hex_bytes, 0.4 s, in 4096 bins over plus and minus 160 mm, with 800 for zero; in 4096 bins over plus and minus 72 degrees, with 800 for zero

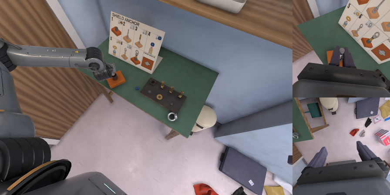R 523 437 -56, 0 100 2, 85 1 -53, 94. L -231 599 484, -13 68 72, 98 0 19, 15. Base. Head 33 66. Camera 770, 0 91 41, 100 0 0

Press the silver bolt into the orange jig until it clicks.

8008008008008008000007E17FC822800800800FFF800800800800800
